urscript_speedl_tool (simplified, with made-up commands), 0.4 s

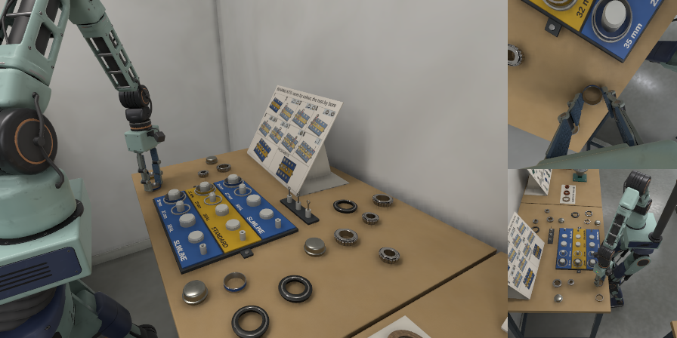R -361 421 897, 0 100 0, -32 0 -95, 44. Base. Camera 435, -2 40 91, 100 6 0

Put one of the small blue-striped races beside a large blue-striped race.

speedl(in_tool([0.068, 0.047, -0.134, 0.00, 0.00, 0.00]), a=5)
rq_move(192)
set_base([0.000, 0.000, 0.000])
